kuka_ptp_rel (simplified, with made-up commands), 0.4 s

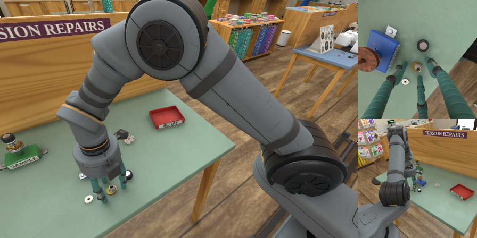R joints -1 -41 47 96 -11 43 -131, 518 272 877, 0 1 -100, -33 -94 -1, 58. Torso joints 789. Base. Camera 200 292 1400, 58 -49 -65, -59 -80 7

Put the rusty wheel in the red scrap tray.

PTP_REL {A1 -1.08, A2 2.01, A3 -5.80, A4 -2.27, A5 -2.82, A6 9.55, A7 -3.53}
